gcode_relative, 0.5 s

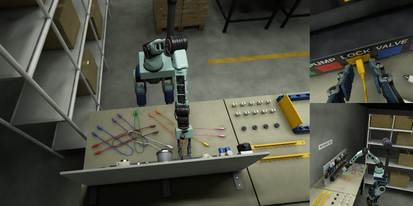R 692 129 68, 64 1 -77, 1 -100 0, 34. Base. Camera 993 -42 1164, -53 2 -85, 9 100 -3

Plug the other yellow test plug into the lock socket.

G91 G1 X-14.2 Y-0.3 Z16.1 A0.0 B0.0 C0.0 S33.9
